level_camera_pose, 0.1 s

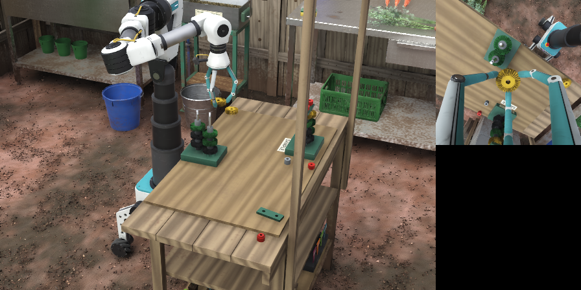R -1 1054 2126, 0 100 1, 35 -1 94, 51, tips 0 -33 198, 27 16 199, -27 16 199. Base. Camera 1290, 0 51 86, 100 0 0
R500764782500600501535499594051t500500500i500500500m500500500 B500500500

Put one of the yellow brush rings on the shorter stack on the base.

R493764772500600500535500594036t500514497i480489494m520489494
